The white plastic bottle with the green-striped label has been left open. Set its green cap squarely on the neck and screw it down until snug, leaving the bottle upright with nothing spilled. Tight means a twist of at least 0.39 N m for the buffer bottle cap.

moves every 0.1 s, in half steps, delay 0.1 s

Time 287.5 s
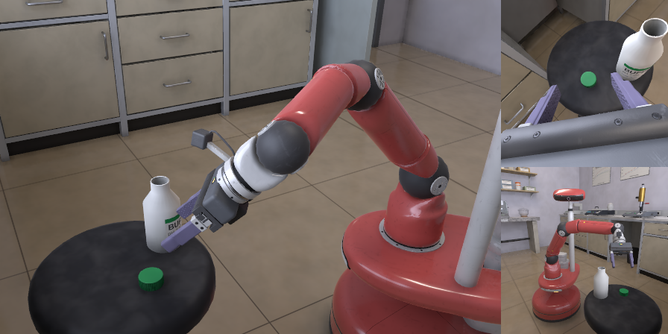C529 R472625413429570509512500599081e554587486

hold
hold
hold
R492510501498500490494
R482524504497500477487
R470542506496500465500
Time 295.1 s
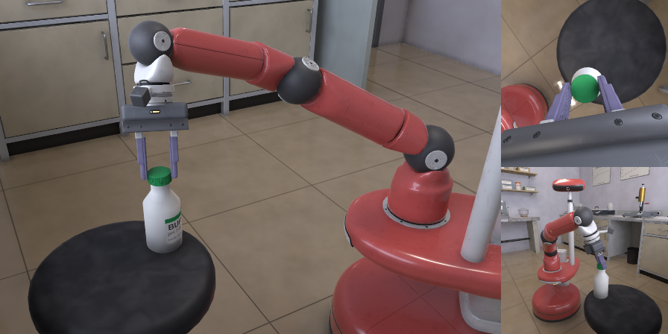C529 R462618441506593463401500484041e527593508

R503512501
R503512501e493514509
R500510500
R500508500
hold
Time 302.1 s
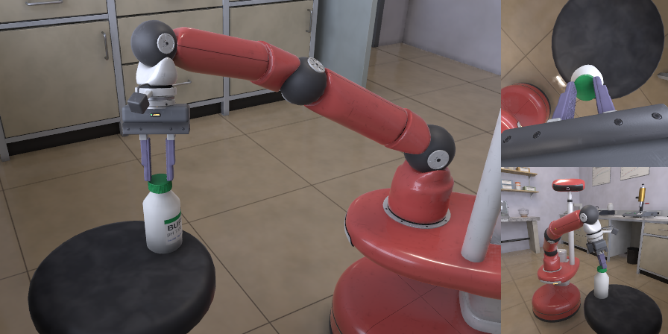C529 R462618440502596471400499492028e529592502

R497534497
hold
hold
R494534496502512499500
R494534496502524499500
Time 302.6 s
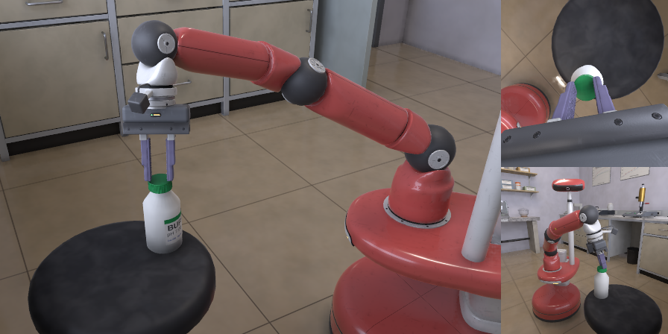C529 R462618440501596471400499493028e529592503

R494534496502532499500
R492534497502536499500
R492534497501540497500e499496527
R492534497501542497500e498498525
R492534497502540499500
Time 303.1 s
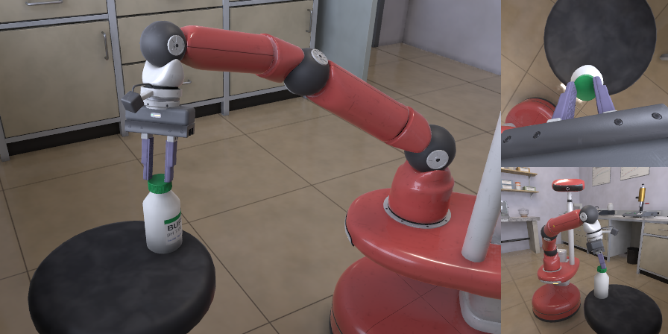C529 R461618440493596472403500525028e530588508

R493534499502540499500
R493534499499540498500
R493534499499540498500
R491536500502540499500
R491538500502542499500
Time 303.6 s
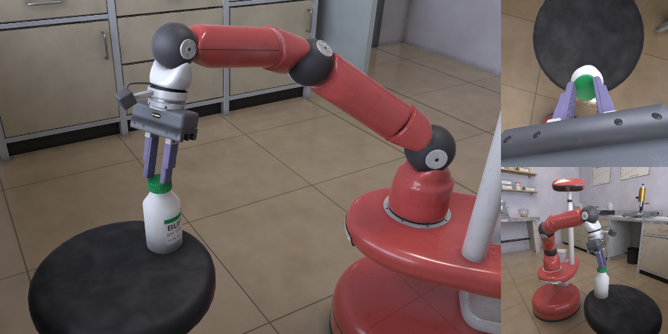C529 R461618441483596476418500557028e533583510

R490538498501542497500
R490540498501540497500
R491542500501540497500
R491542500499540498500
R489544500499540498500e498506494
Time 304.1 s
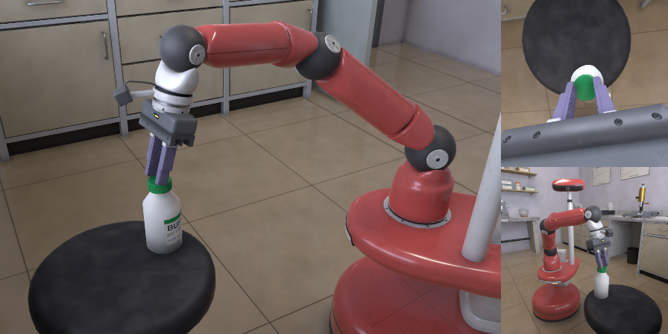C529 R460618441476596484445500583028e536580508

R489546500501540497500e494510492
R489546500501540497500
R489548500501542497500
R489550500501542497500
R489550500501540497500
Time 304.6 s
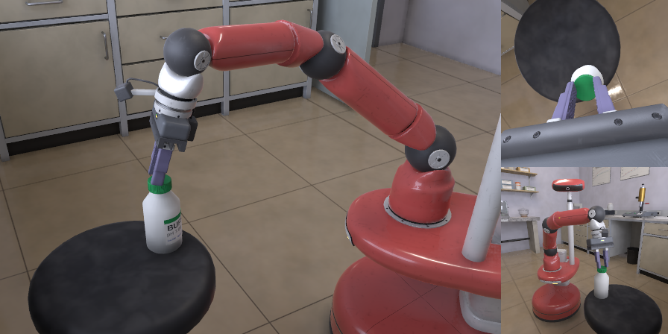C529 R460618442472596495482500598028e538579503

R489550500499536498500
R489550500499530498500
R488550498501518497500
hold
hold
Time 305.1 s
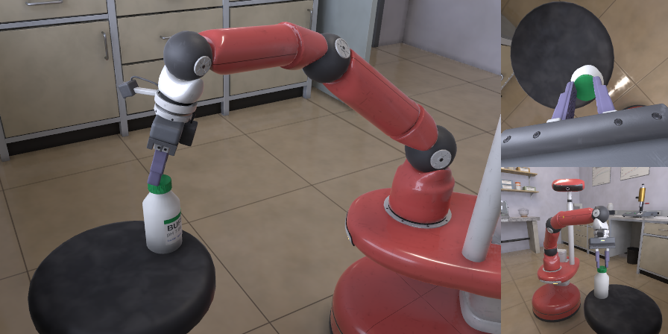C529 R460618442471596501503500600028e538579500

R488552498499506498500
R488554498499514498500
R489556500499524498500
R489556500499532498500
R489556500501536497500
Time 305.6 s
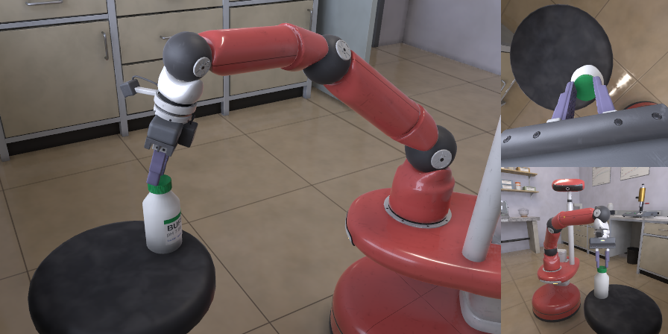C529 R460618442471596504515501599028e539580497

R489556500500540496500
R490556502498542496500
R490556502499542498500
R492556501501538497500
R494556501501532497500
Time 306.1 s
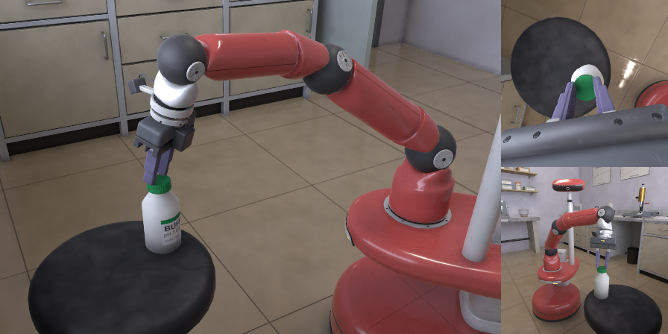C529 R460618443475596514550501587028e538584490

hold
R493556499498508496500
hold
hold
R495544498
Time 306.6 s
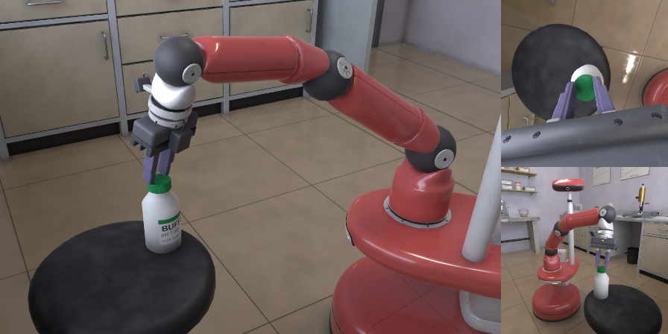C529 R460618444476596515556501583028e538584488

R497530499
R500516500
R503500501
R508480503503502503500
R512458508507500512521e513478505
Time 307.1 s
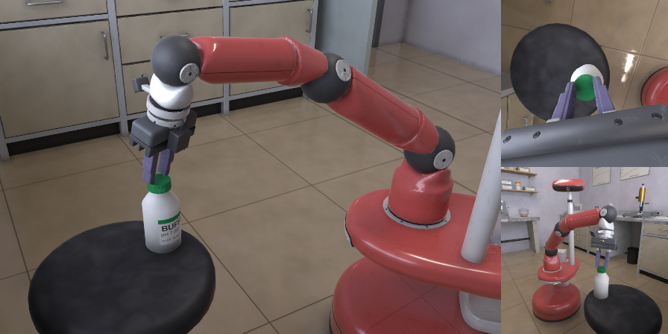C529 R460618443477596516557500582028e539584487

R524436511512498523500
R533430516517494530539
R541432519521492534500
R547440523522490536530
R550450524520490537500
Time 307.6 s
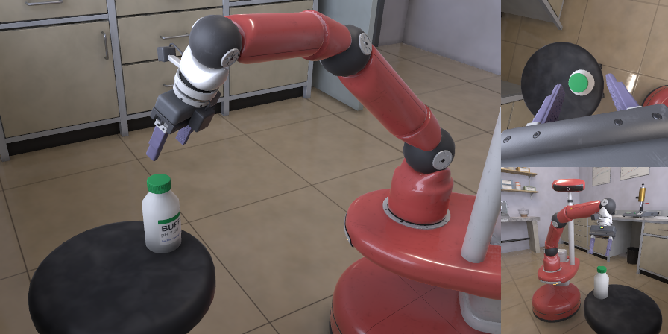C529 R467601447454584528552500585076e554565496

R550462524519490533527
R542474521516492526500
R533484516511494519500
R518492507505496511500
hold
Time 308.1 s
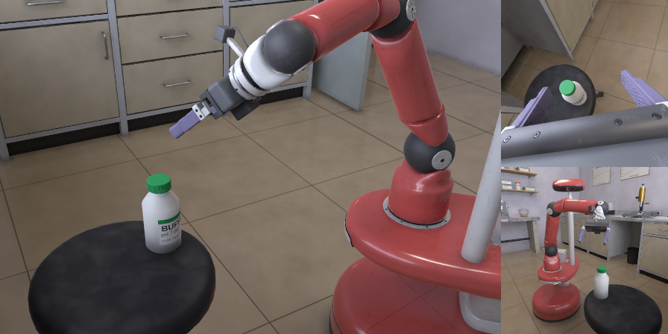C529 R478593452432565534546500589110e571554502

R501500502
hold
hold
hold
hold
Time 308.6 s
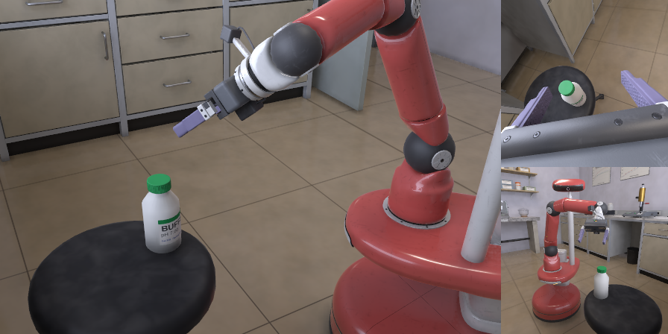C529 R478593452432565534545500589110e571554502

hold
hold
hold
hold
hold
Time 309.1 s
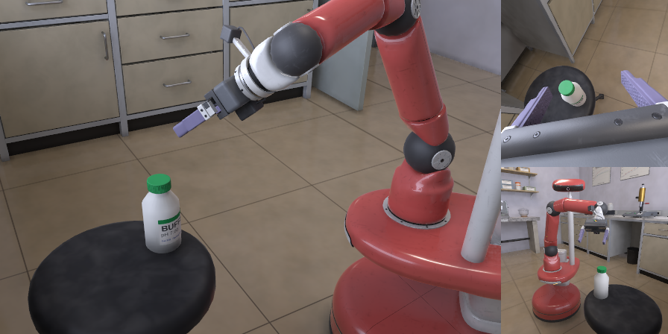C529 R478593452432565534545500589110e571554502

done
